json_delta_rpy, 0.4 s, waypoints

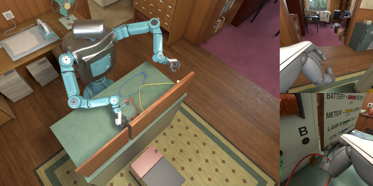R 692 -177 70, 56 28 -78, 45 -89 0, 0, tips 19 38 106, 21 50 108, 6 44 64. L 625 442 160, 70 6 -71, 7 -100 -1, 14, tips 17 -26 107, 17 -68 108, 6 -43 75. Base. Camera 1050 -445 1294, -35 37 -86, 68 74 4

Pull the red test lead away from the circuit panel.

{"right": {"position": {"x": -3.0, "y": 2.2, "z": 5.2}, "rotation": {"roll": -0.3, "pitch": 0.1, "yaw": 1.6}, "grip": 0.01, "thumb": {"thumb_x": -1.2, "thumb_y": 3.0, "thumb_z": -1.0}, "index": {"index_x": -0.1, "index_y": -4.5, "index_z": -2.7}, "middle": {"middle_x": 0.0, "middle_y": 0.2, "middle_z": 0.8}}, "left": {"position": {"x": 0.2, "y": 0.0, "z": -0.4}, "thumb": {"thumb_x": 0.0, "thumb_y": 0.4, "thumb_z": 0.0}, "index": {"index_x": 0.0, "index_y": 0.2, "index_z": -0.1}, "middle": {"middle_x": 0.0, "middle_y": -0.3, "middle_z": -0.6}}, "base": {"forward": 0.1, "left": 0.0, "turn_left": 0.0}}
